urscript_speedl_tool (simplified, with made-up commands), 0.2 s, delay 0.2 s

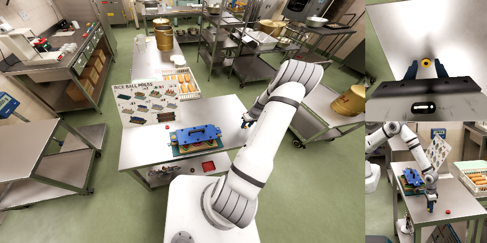R 453 717 529, 0 100 0, -98 0 -20, 44. Camera 735, 0 78 62, 100 0 0

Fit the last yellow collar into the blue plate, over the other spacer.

speedl(in_tool([0.000, 0.000, 0.000, 0.00, 0.00, 0.00]), a=5)
rq_move(206)
